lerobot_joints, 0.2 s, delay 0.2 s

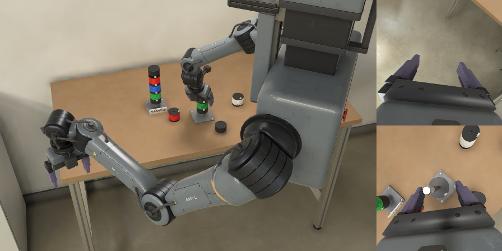R joints 56 46 -95 46 -54 -25 4, 476 -599 917, -1 -47 -88, -100 3 -1, 79. L joints 38 -4 -17 72 32 -108 132, 619 139 1134, 6 -5 -100, -56 -83 0, 94. Torso joints 654. Base. Camera -82 923 2198, 28 -70 -66, -93 -37 -1
{"right_j1.pos": 56.1, "right_j2.pos": 45.8, "right_j3.pos": -94.8, "right_j4.pos": 46.0, "right_j5.pos": -54.1, "right_j6.pos": -25.5, "right_j7.pos": 4.1, "right_grip.pos": 84, "left_j1.pos": 38.1, "left_j2.pos": -3.8, "left_j3.pos": -17.3, "left_j4.pos": 72.1, "left_j5.pos": 31.7, "left_j6.pos": -107.9, "left_j7.pos": 131.9, "left_grip.pos": 100, "t1.pos": 653.9, "forward.pos": 0.0, "left.pos": 0.0, "turn_left.pos": 0.0}

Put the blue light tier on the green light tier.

{"right_j1.pos": 62.8, "right_j2.pos": 55.2, "right_j3.pos": -95.8, "right_j4.pos": 53.3, "right_j5.pos": -58.6, "right_j6.pos": -24.1, "right_j7.pos": 1.2, "right_grip.pos": 84, "left_j1.pos": 38.0, "left_j2.pos": -3.8, "left_j3.pos": -17.3, "left_j4.pos": 72.1, "left_j5.pos": 31.7, "left_j6.pos": -107.8, "left_j7.pos": 131.9, "left_grip.pos": 100, "t1.pos": 654.2, "forward.pos": 0.0, "left.pos": 0.0, "turn_left.pos": 0.0}
